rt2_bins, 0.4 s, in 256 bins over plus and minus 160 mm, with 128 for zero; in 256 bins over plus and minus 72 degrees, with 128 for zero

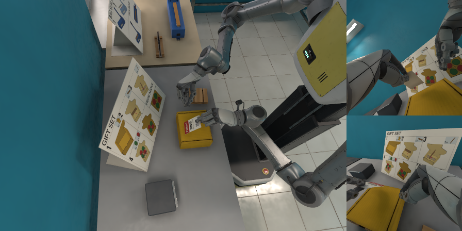R 550 -49 929, 0 61 -79, 100 0 0, 0, tips 17 43 133, 18 56 136, 7 47 74, -11 45 65. L 515 66 967, 80 1 -60, -60 0 -80, 0, tips 18 -47 133, 20 -58 135, 7 -48 68, -11 -47 60. Base. Camera 708 416 1734, -10 -45 -89, -99 12 5

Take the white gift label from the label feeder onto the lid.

0 128 128 128 128 128 128 255 128 128 128 128 128 128 128 128 128 128 128 128 124 116 124 128 128 127 255 128 128 128 128 128 128 128 128 128 128 128 128 128 128 128
